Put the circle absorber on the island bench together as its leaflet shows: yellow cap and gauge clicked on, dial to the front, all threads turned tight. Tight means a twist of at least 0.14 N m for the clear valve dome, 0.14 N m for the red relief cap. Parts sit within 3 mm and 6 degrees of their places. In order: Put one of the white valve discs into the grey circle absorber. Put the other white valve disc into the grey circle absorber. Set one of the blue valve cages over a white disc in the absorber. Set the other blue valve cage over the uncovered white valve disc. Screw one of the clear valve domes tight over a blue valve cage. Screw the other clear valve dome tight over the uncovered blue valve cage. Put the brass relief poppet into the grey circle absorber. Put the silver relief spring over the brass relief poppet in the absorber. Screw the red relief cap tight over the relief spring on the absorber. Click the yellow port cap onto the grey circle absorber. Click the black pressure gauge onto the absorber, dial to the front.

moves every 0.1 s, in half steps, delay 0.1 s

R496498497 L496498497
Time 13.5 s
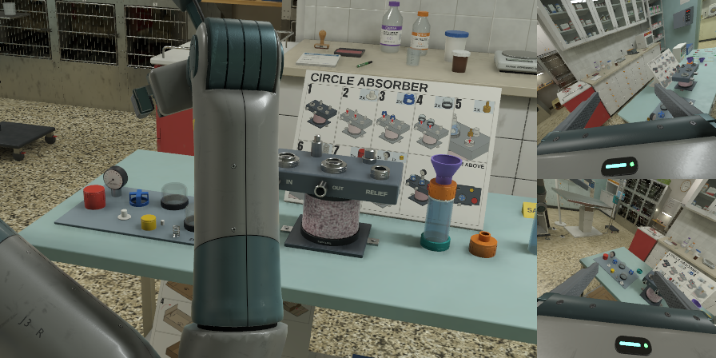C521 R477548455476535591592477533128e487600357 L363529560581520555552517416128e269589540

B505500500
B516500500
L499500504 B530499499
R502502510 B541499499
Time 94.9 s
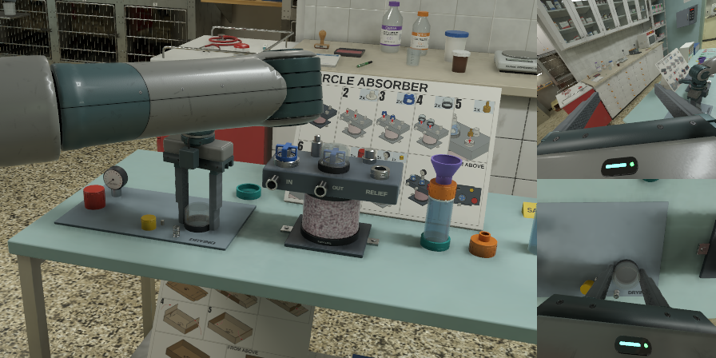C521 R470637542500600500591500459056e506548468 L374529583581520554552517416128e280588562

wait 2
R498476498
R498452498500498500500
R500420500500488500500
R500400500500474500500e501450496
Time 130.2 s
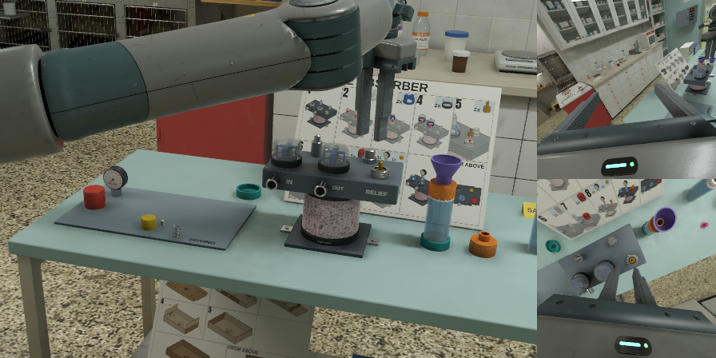C521 R544581524504600504567501425029e515528441 L374529582581520554552517416128e280588562

R355500508509482493500e508500459
R351512507509484495500e506504473
R347518506509484495500e503500480
R347520508509484495500
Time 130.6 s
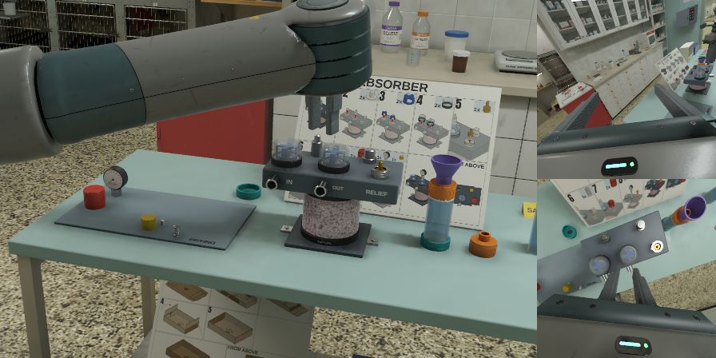C521 R521582526508599510573501432029e516528435 L374529583581520554552517416128e280589562

R347520506509484495500
R347520508509484497500
R347520508509484497500
R347526508509484495500
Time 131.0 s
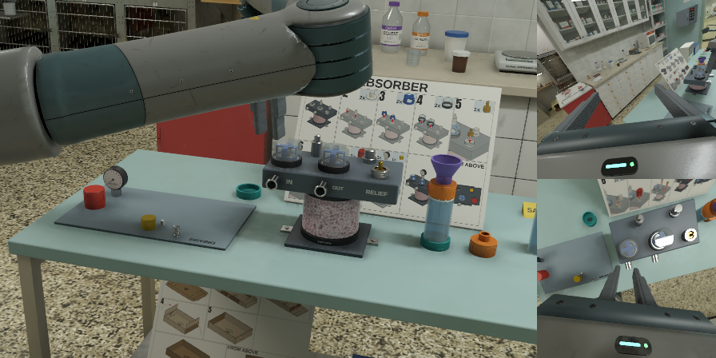C521 R498585527510598516579502439029e516528436 L374529583581520554552517416128e280589562

R351532507509484495500e488496551
R357548508509482495500e487502557
R367566507509482493500e486510563
R384588506509480493500
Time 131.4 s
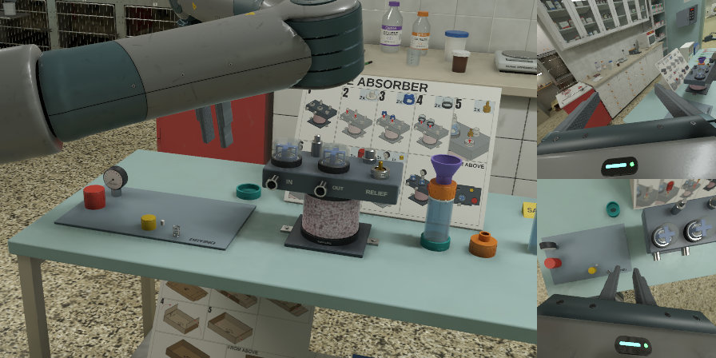C521 R475592529512597521584501446029e514527444 L374529583581520554552517416128e280589562

R404606505511480494500
R429622503511480494500
R451630502511482496500e497572534
R469624501509484495500e498566524
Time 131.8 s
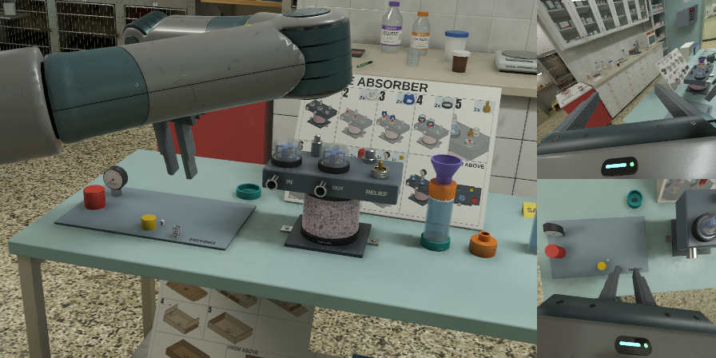C521 R462610530514595528590500456029e513536452 L373529583581520554552517416128e280588562

R484612499507486497500
R492586499
R496560497
R498536498502498498500
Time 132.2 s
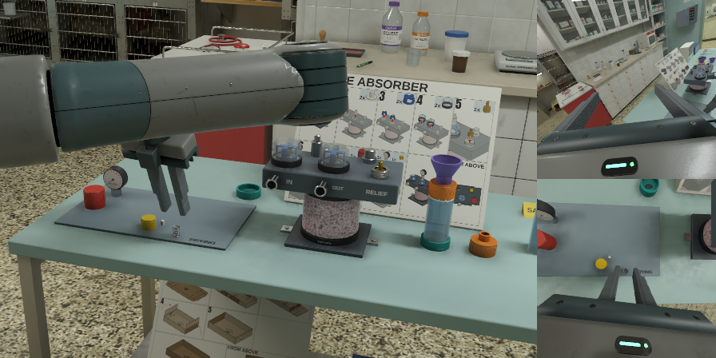C521 R460625530514594531592500461029e513543453 L374529583581520554552517416128e280589562

R500520498
hold
hold
hold
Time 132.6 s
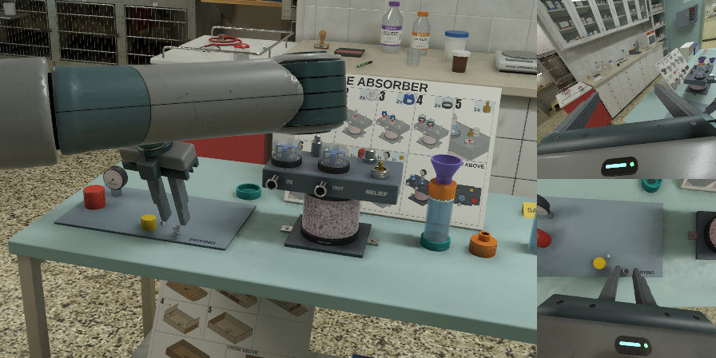C521 R460629530514594532592499461029e513546454 L373529583581520554552517416128e280589562

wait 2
R498508498
R498518498
R498528498
R500530498
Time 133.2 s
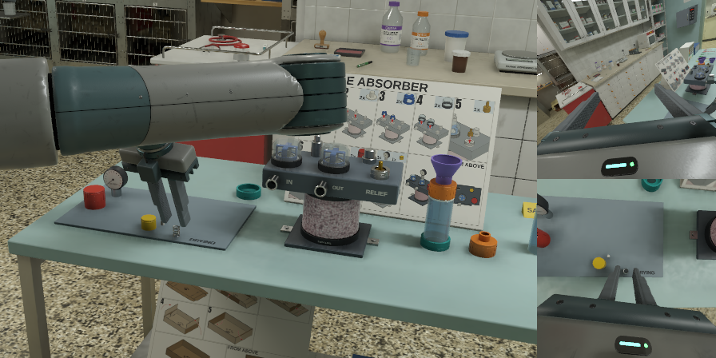C521 R460630530514594532592499461029e513548454 L373529583581520554552517416128e280589562

R500528500
R500524500
hold
hold
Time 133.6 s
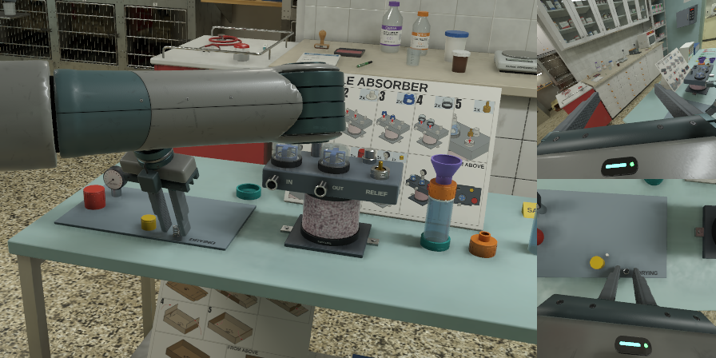C521 R460635530514594532592500461029e512551454 L374529583581520554552517416128e280589562

R498500498
R498500498500500500480
hold
hold
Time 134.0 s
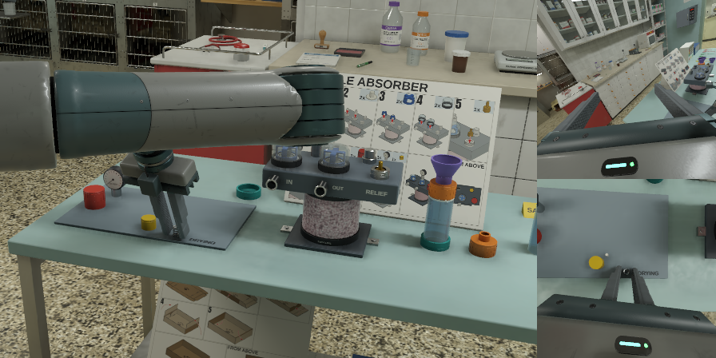C521 R460636530514594532592499461012e512551454 L374529583581520554552517416128e280589562

hold
R498498498500500500497
R498498498500500500505
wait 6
R500476498e500480502
R500452498
R500416498500504500500
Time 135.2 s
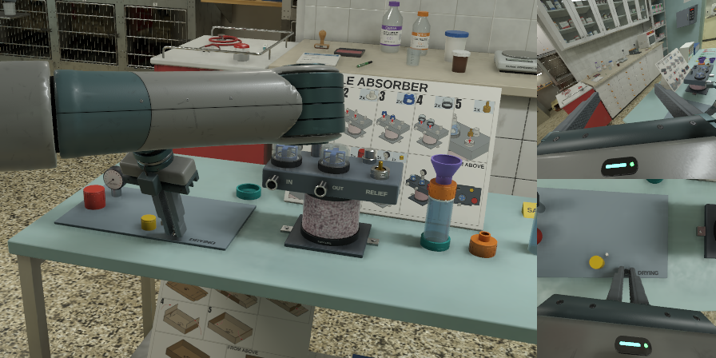C521 R460633530514594532592500461012e513549454 L374529583581520554552517416128e280588562

R502390498500510500500
R510370498500514500500e499430492
R523360497500516500500e501424482
R539358494500518500500e503426470
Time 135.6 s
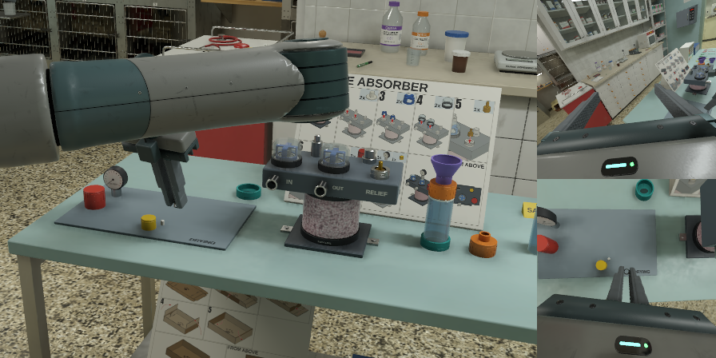C521 R462615530516594531590500456012e513538452 L374529583581520554552517416128e280588562

R558364493500520500500e505432458
R580376490500520500500e506446448
R601392490500520500500e510458437
R619412488500520500500
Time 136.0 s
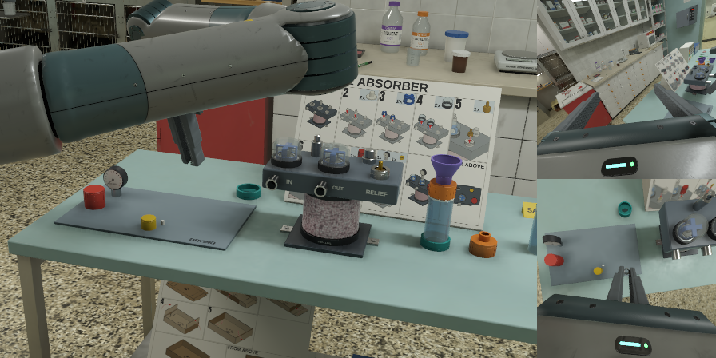C521 R471596529518594530585500447012e514530446 L373529583581520554552517416128e280589562

R631432488500520500500
R640450488500518498500
R646464488500518498500
R648472487500516498500e508506451
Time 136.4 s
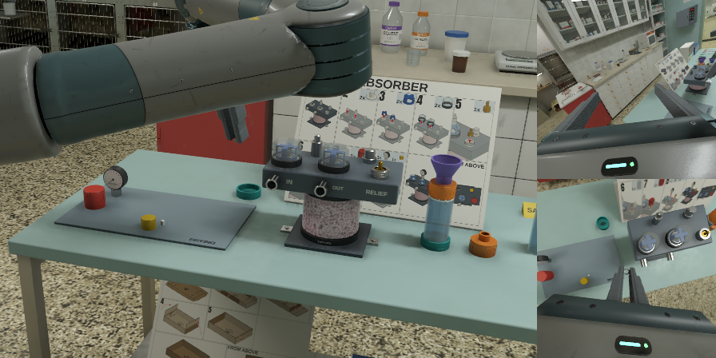C521 R495585528521594527578500438012e517528433 L374529583581520554552517416128e280589562

R650476487500516498500
R650476485500516498500
R650476485500516498500
R650478485500516498500
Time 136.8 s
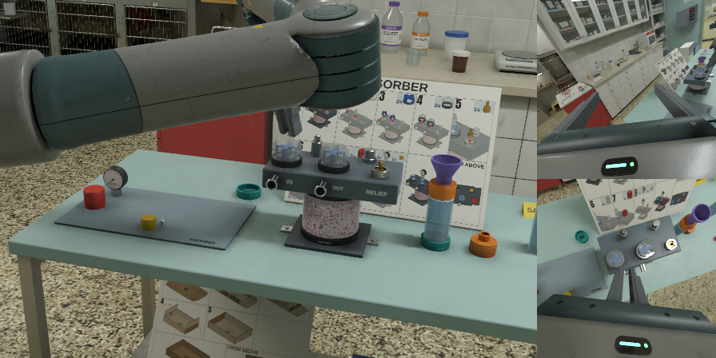C521 R519582526523594525573500431012e517529426 L374529583581520554552517416128e280589562

R648480487500516498500e501500496
R648484487500516498500e499498504
R642494488500518498500e500502514
R615520490501518496500e500510512
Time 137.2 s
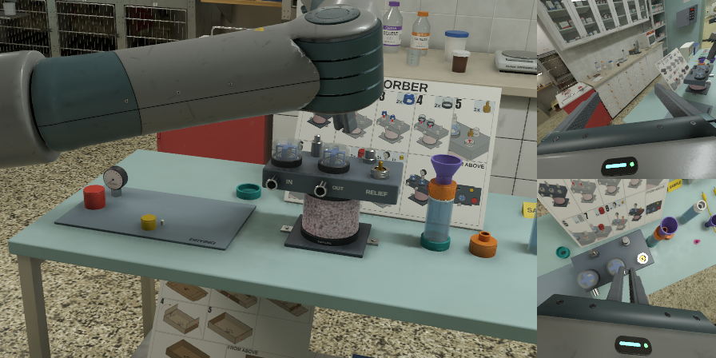C521 R543579524525594523566500425012e518530425 L374529583581520554552517416128e280589562

R582548493501516496500
R545556495
R521548497500506498500
R504530499
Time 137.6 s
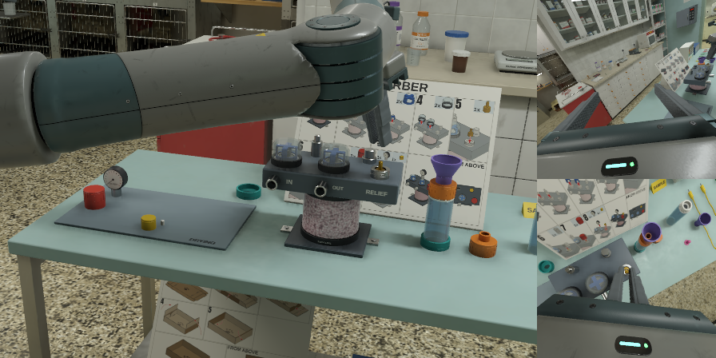C521 R554587523528594521561500421012e518532426 L374529583581520554552517416128e280589562

R498518498
hold
hold
hold
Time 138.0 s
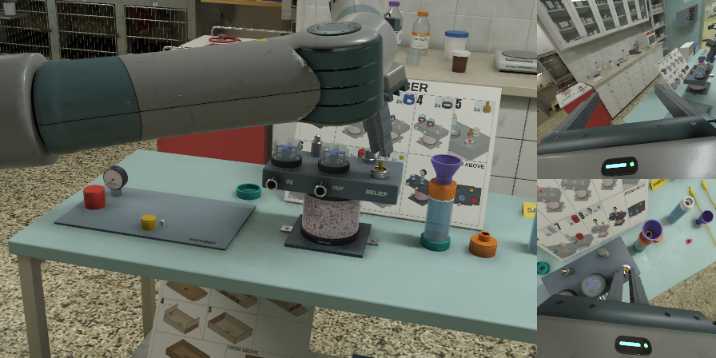C521 R554590523528594521561500420012e518534426 L374529583581520554552517416128e280588562

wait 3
R498496500
hold
R496496501
R496496499
hold
hold
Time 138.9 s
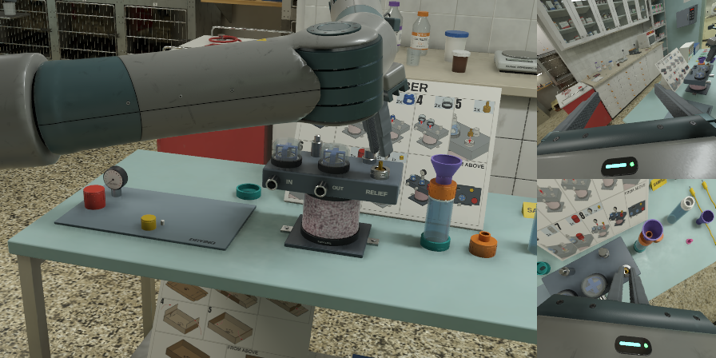C521 R554590523528594521561500420012e518533426 L374529583581520554552517416128e280589562

R498504500
R496512499
R496522499
R496524499
R498526498
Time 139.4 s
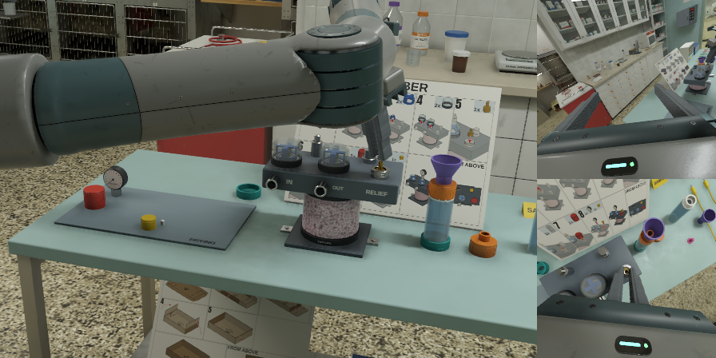C521 R553593524528594521561499420012e518535426 L374529583581520554552517416128e280589562

R498524498
R498516498
hold
hold
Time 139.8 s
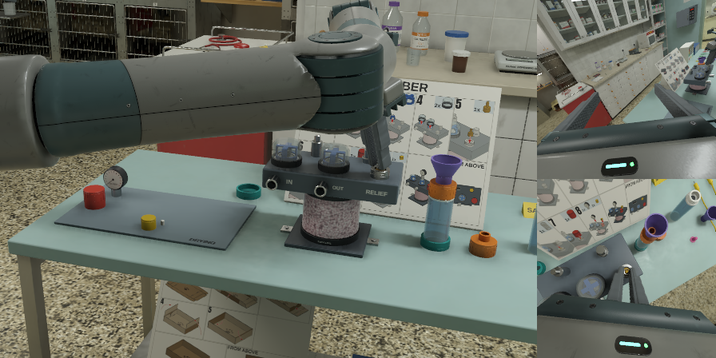C521 R554596523528594521561500420012e518536426 L374529583581520554552517416128e280589562

hold
hold
R498498500500500500512
hold
hold
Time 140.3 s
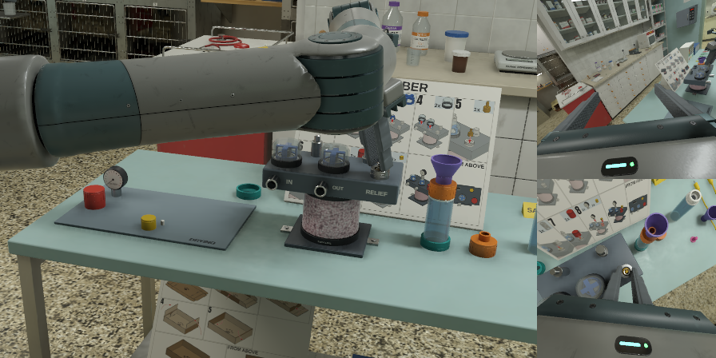C521 R554596524528594521561500420024e518536426 L374529583581520554552517416128e280589562

hold
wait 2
R496476497
R494450499500500500536
R486418502498494502500
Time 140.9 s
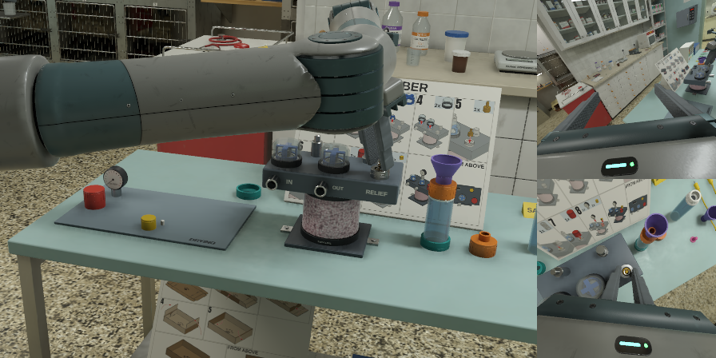C521 R554594524528594521561500420024e518535426 L374529583581520554552517416128e280589562

R469400507495486503500e492458523
R435410516491478503500e491458531
R401432527491476503500e490462537
R375466535491476505500e490472539
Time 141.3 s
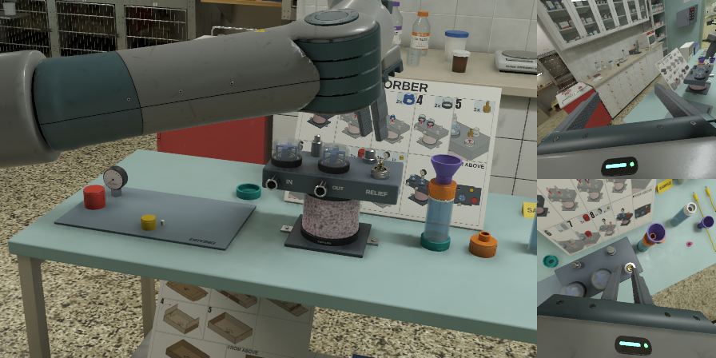C521 R546580526524595520568498427054e517529429 L374529582581520554552517416128e280588562

R362492539491478505500
R358508540491478505500
R356516540491478505500
R356518538491478505500
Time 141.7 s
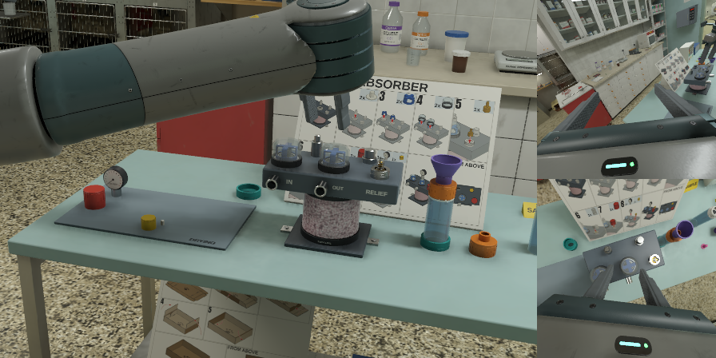C521 R524580532520596518576496436060e516527436 L374529583581520554552517416128e280589562

R356520538493478505500
R356518540493480505500
R354518540493480505500e475488579
R356518540491480505500e471486584
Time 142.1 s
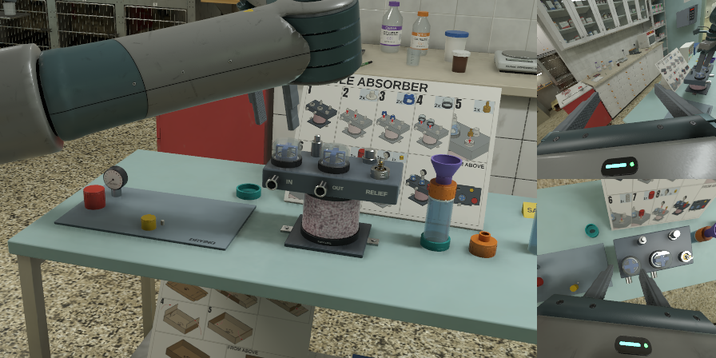C521 R501583539516597516583495445060e513526446 L374529583581520554552517416128e280588562

R356520538491478505500e468490586
R356518538493478505500e464492589
R356518540493478505500
R356518540493480505500
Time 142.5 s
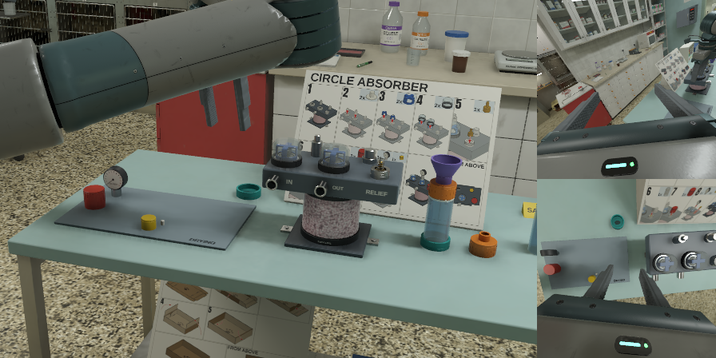C521 R482586545513598514589495454060e509524456 L374529583581520554552517416128e280588562

R356518540493480505500
R358520538493480505500
R358520538493480505500
R358518538493480505500e430500598
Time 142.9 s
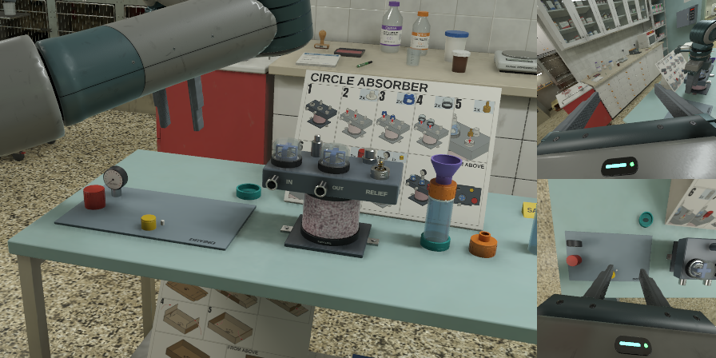C521 R456590552509599511594495466060e499524475 L373529583581520554552517416128e280588562

R358518538493478505500
R359524537493478505500
R361534537493478505500
R369552534491476505500
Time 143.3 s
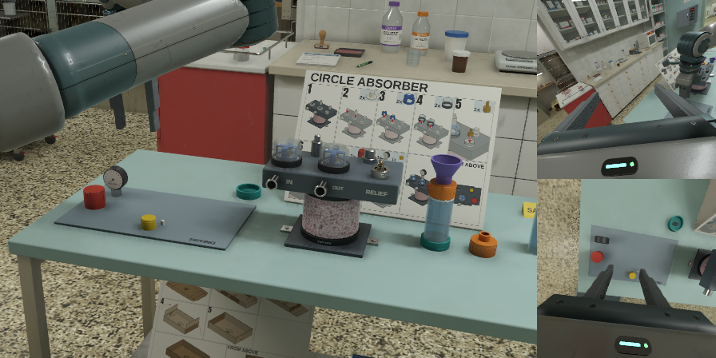C521 R434594558506600507597496477060e487524490 L373529583581520555552517416128e280588562

R382572530491474505500
R403594523491474507500
R428610517493476507500
R454612509493478505500
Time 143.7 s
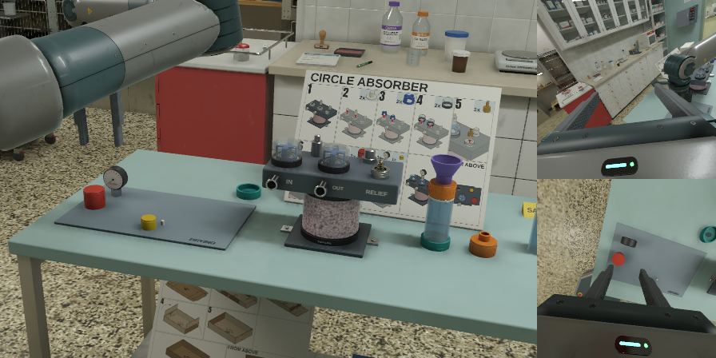C521 R417608563502600502600498491060e476533502 L373529583581520554552517416128e280588562

R473604502495482503500
R488580498
R496558497500494502500
R498534498
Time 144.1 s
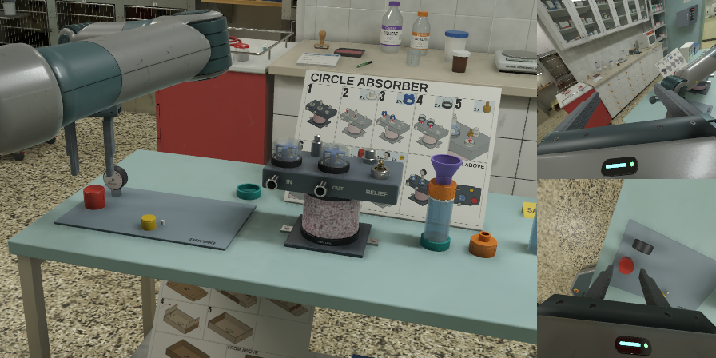C521 R413621564501600500600499499060e473541505 L373529583581520554552517416128e280588562

R500520498
hold
hold
hold
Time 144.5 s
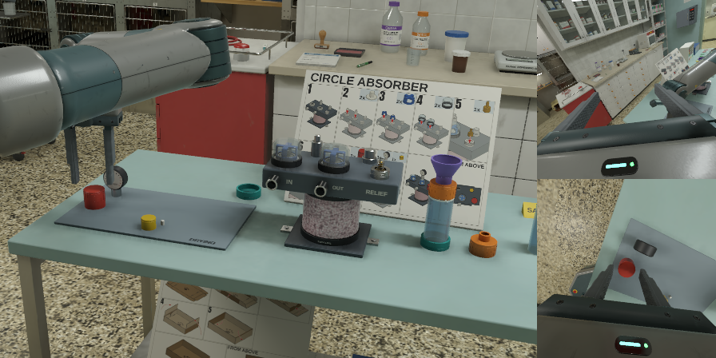C521 R413625564500600500600500499060e473544505 L373529583581520554552517416128e280588562

hold
hold
hold
R505500495
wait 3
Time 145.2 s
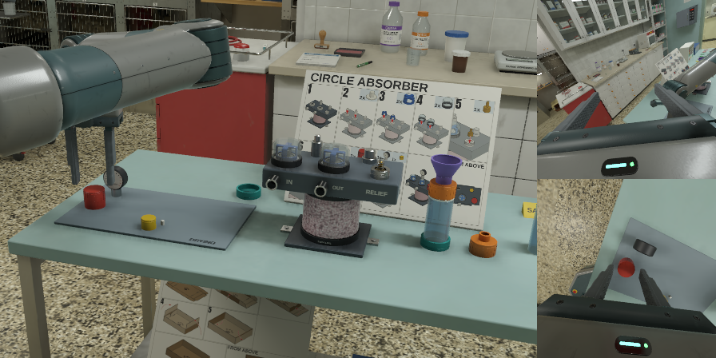C521 R414625564500600500600500499060e473544504 L373529583581520554552517416128e280588562

hold
R500510498e495504503
R500522498e495510503
R500536498
R500540498
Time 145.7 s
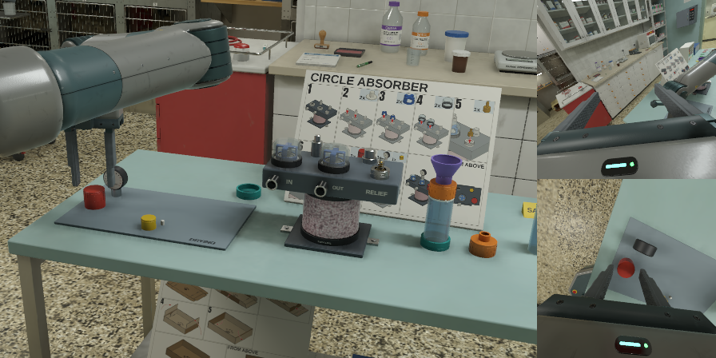C521 R414627564500600500600500499060e473545505 L373529583581520554552517416128e280588562

R501538496
R500532498
R503520496
hold
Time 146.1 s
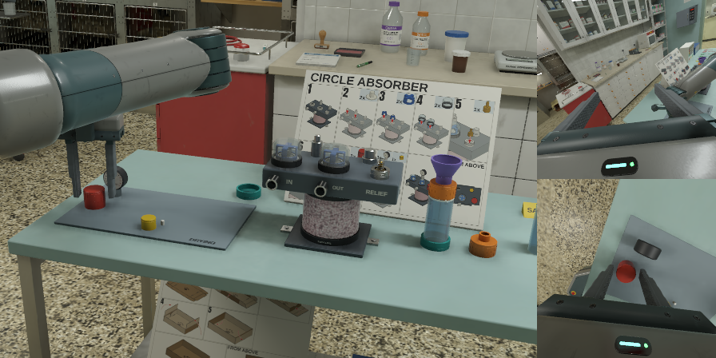C521 R414633564500600500600500499060e473548505 L373529583581520554552517416128e280588562

hold
R500500498500500500477
hold
hold
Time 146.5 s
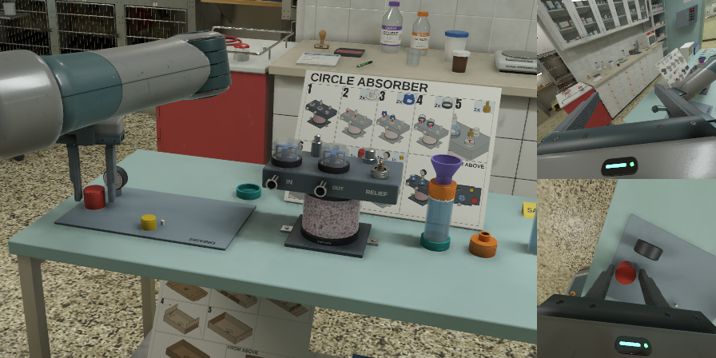C521 R414634564500600500600500499043e473549505 L373529583581520554552517416128e280588562

hold
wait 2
R501474496
R501450496
R507416497500496500500
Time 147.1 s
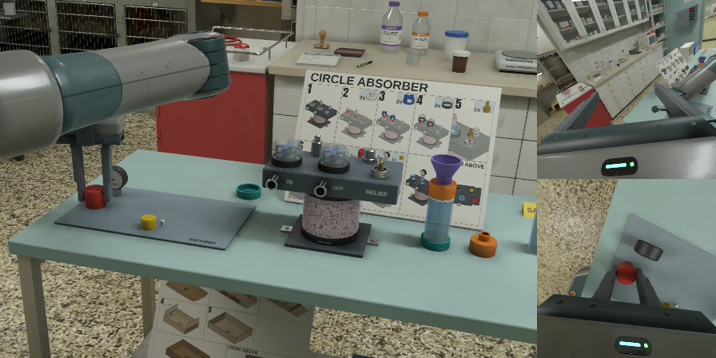C521 R414633564500600500600500499042e473547505 L373529583581520554552517416128e280588562

R513392494500492500500
R532374489500488500500
R551372482500486500500
R579384474500486500500
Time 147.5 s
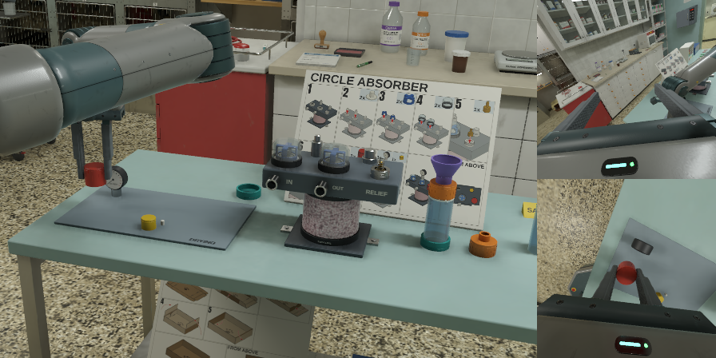C521 R415619563500600500600500503042e475540503 L373529583581520554552517416128e280588562

R600400467500486500500
R621422462500486500500
R632438458498486500500e573472422
R638452457498486500500e572480418
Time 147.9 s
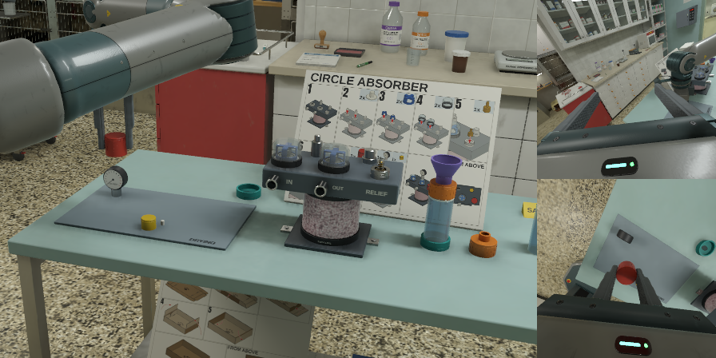C521 R432601558500600500599500512042e488530491 L373529583581520554552517416128e280589562

R640456457498486500500e568486417
R638458457500488500500e564490417
R639460455500488500500e557490418
R641460455500488500500
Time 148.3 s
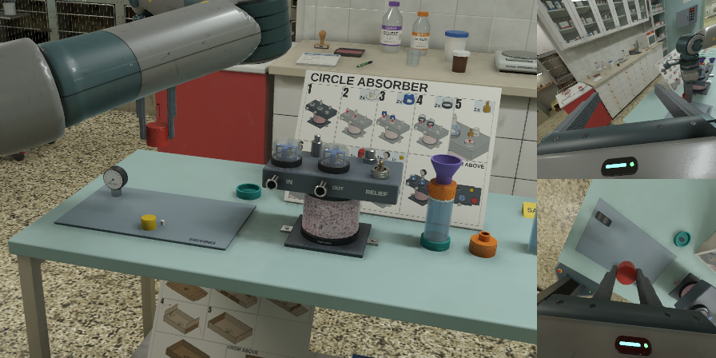C521 R454594552500600500598500519042e499528477 L373529583581520554552517416128e280588562

R640460457500486500500
R640460457500486498500
R638460457500488498500
R639458455500488498500
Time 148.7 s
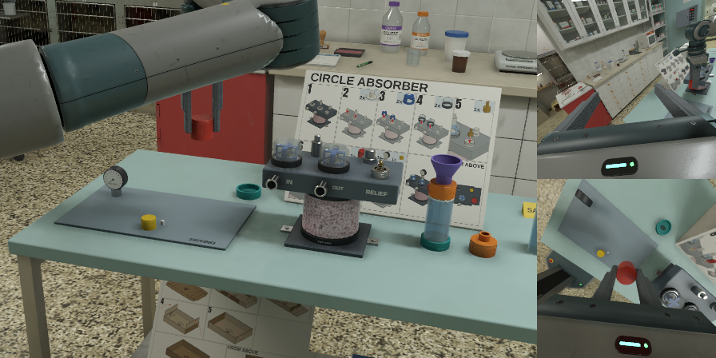C521 R477588546500600500596500526042e506527464 L373529583581520554552517416128e280588562

R638458457500488500500
R638458457498486500500
R638460457498486498500
R640460457500488498500e512488463
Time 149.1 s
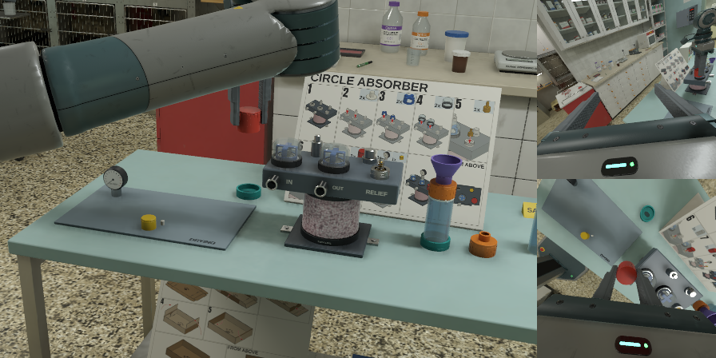C521 R499582539499600500594501533042e510527455 L374529583581520554552517416128e280588562

R639460455500488498500
R639458455500488498500
R639458455500486498500
R638460457500486498500
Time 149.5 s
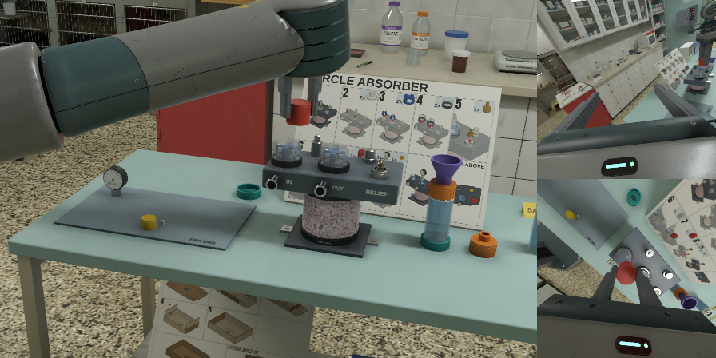C521 R522576533500600500592501539042e512525449 L374529583581520554552517416128e280588562

R638466459500486498500
R632492460500486498500
R621522462500484498500
R589556472498484498500
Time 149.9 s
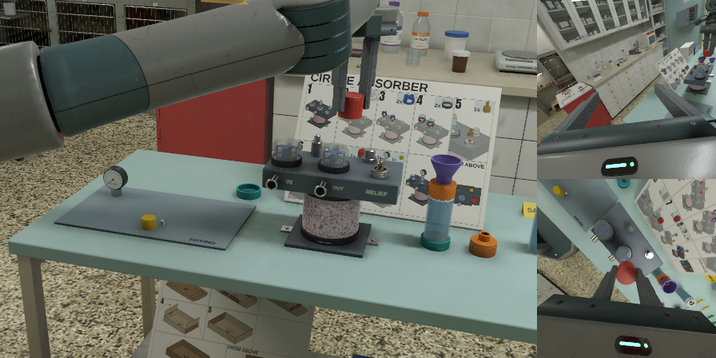C521 R544572526499600500588501547042e512525450 L374529583581520554552517416128e280588562

R558576481498486498500
R528572490
R511556494500494498500
R500534498
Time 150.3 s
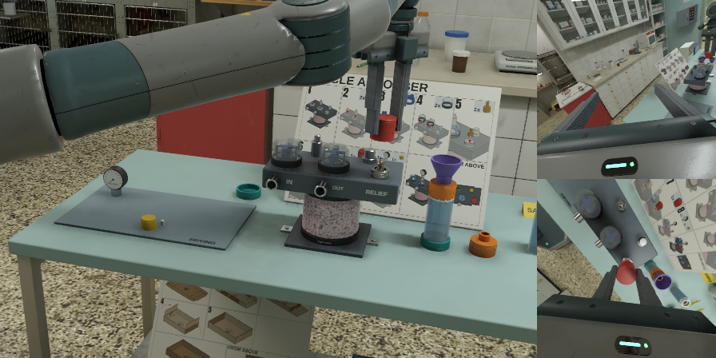C521 R554583523500600499585501553042e513530450 L374529583581520554552517416128e280588562

R498518498
R496508499
hold
R496500499
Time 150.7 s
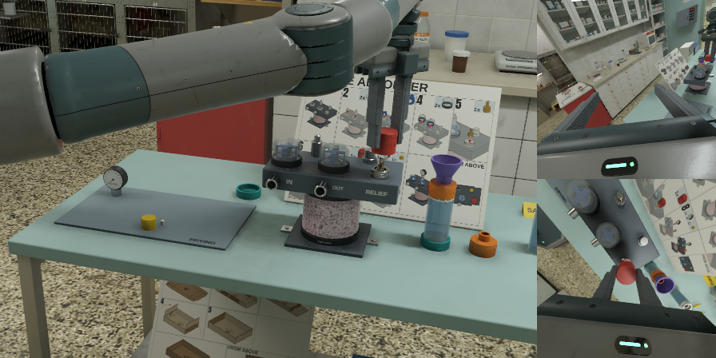C521 R554587523500600500584500554042e513532449 L374529583581520554552517416128e280588562

hold
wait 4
R494496499
hold
R494496499
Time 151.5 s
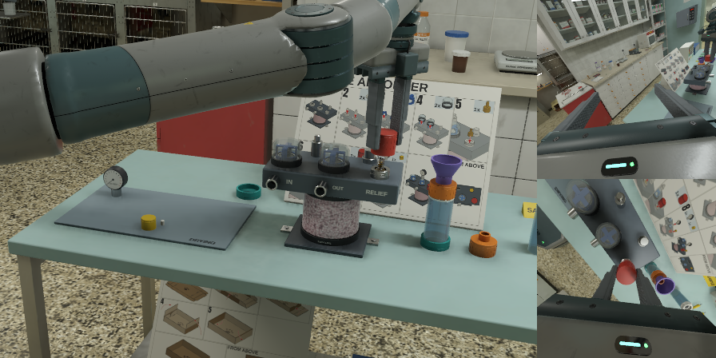C521 R554587523500600500584500554042e513532449 L374529583581520554552517416128e280588562

hold
hold
R496504497
R496512497
R496520497
